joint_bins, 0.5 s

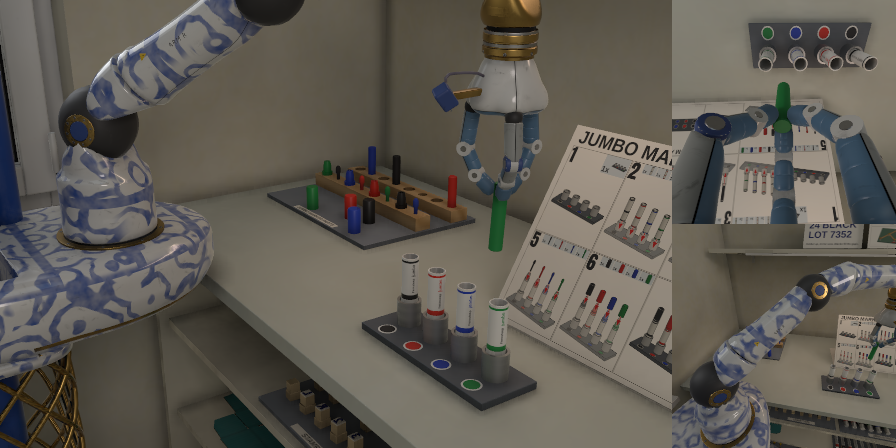R joints 49 50 -28 44 23 91 -126, 363 -511 249, 2 3 -100, 53 85 3, 11, tips 0 -14 146, 11 6 146, -12 7 146. Torso joints 490. Base. Camera -291 -1138 522, 53 78 -34, 83 -56 -1

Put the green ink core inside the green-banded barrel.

139 141 131 124 130 118 120 0 128 128 128 128 128 128 128 128 128 128 128 128 128
